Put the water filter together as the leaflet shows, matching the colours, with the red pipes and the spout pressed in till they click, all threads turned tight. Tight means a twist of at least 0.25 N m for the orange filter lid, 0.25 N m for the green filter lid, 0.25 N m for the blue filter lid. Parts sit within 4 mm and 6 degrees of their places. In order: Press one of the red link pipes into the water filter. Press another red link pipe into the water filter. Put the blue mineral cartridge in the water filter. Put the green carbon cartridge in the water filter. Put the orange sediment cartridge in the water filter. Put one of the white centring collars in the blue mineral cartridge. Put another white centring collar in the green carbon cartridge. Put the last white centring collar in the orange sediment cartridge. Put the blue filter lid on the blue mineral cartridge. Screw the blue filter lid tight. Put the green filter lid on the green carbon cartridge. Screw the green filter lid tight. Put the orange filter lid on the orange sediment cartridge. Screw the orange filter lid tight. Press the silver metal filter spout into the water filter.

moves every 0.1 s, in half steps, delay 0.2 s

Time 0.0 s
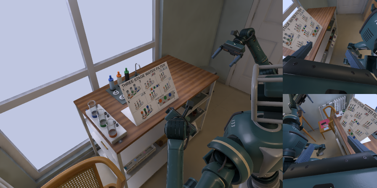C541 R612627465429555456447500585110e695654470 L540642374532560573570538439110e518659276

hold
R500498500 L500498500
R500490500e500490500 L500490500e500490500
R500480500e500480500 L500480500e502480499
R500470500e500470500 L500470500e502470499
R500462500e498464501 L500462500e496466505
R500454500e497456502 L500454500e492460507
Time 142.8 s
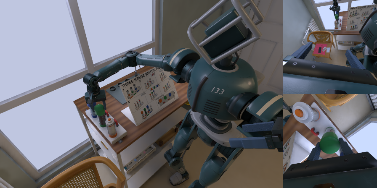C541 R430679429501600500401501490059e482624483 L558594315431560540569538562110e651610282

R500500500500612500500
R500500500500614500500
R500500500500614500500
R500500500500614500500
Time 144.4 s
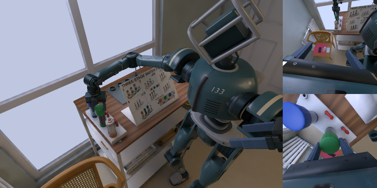C541 R430680428499600501600501497059e483626483 L558594315431560540569538562110e652610282

R501500502500526500500
hold
hold
R501500502500498500510
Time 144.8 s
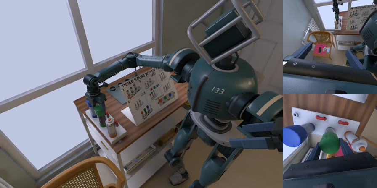C541 R430680428500600501590501457059e483626482 L558594315431560540569538562110e652610282

hold
hold
R500500500500500500500
R500500500500492500500
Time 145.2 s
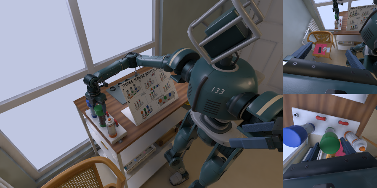C541 R430680429500600501590501457069e483626483 L558594315431560540569538562110e652610282

R500500500500456500500
R502500499500414500500
R502500499500392500500
R500500500500386500500
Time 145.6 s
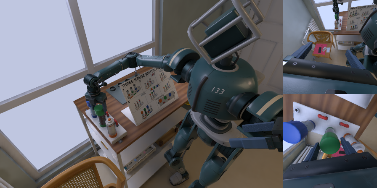C541 R430680429500600501597501477069e483626483 L558594315431560540569538562110e652610282

R500500500500388500500
R500500500500388500500
R500500500500386500500e499488503
R500500500500386500500
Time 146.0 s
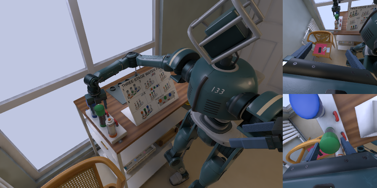C541 R430680429499600500584500555069e483626483 L558594315431560540569538562110e652610282

R500500500500386500500
R502500499500388500500
R500500500500388500500
R500500500500386500500
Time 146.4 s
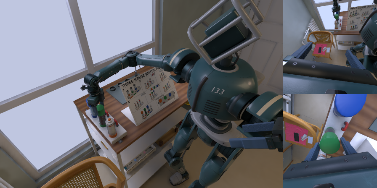C541 R430680429500600500517500599069e483624483 L558594315431560540569538562110e651611282

R500500500500388500500
R500500500500388500500
R500500500500386500500
R500500500500386500500
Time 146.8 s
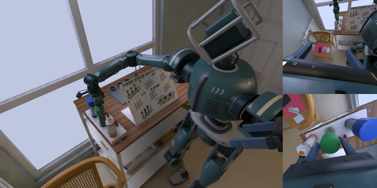C541 R430680429500600500440500580069e483624483 L558594315431560540569538562110e651610282

R500500500500388500500
R498500501500386500500
R498500501500388500500
R500500500500388500500
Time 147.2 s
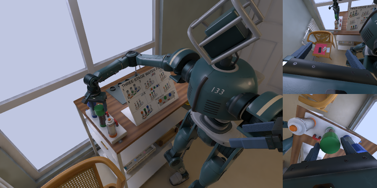C541 R430680429500600500400500509069e483624483 L558594315431560540569538562110e651610282

R500500500500388500500e500494500
R500500500500396500486
R500500500500432500500
R500500500500474500500
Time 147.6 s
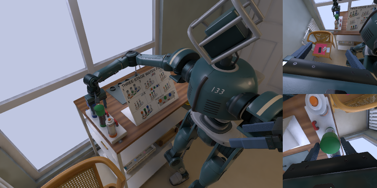C541 R430680429501600500425501434069e482624483 L558594315431560540569538562110e651610282

hold
R500500500499508498500
R500500500499546498496
R501500502500586500500
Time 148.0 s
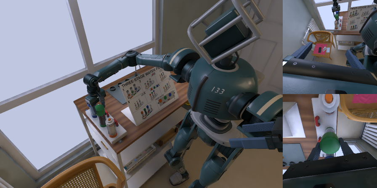C541 R430680429500600500439500421059e482623483 L558594315431560540569538562110e652610282

R501502502502608499500
R501502502502612499500
R501502502500614500500e498496501
R501502502500616500500
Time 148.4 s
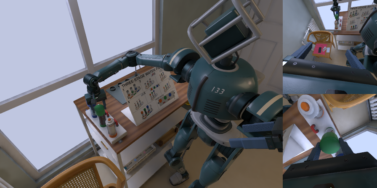C541 R430680429500600500405500470058e483624483 L558594315431560540569538562110e652610282

R501502502499614498500
R501502502499612498500
R501502502499614498500
R500502500499612498500
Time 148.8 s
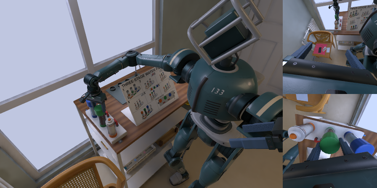C541 R430680429500600499413500550058e483623483 L558594315431560540569538562110e651611281

R502502499499614498500
R502502499499614498500
R502502499499612498500
R502502499499614498500
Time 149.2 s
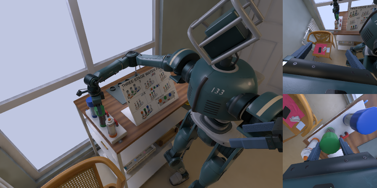C541 R430680429499600500477500597058e483624483 L558594315431560540569538562110e651611281

R500502500500612500500
R500502500500612500500e500496500
R500502500498612501500
R500502500498614501500
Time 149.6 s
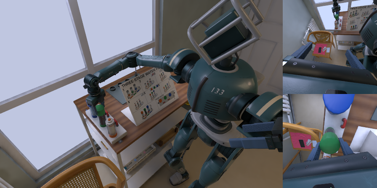C541 R430680429499600501555500583058e483625483 L558594315431560540569538562110e651611281

R500502500500614500500
R500502500500614500500
R500502500498614501500
R500502500500604500500
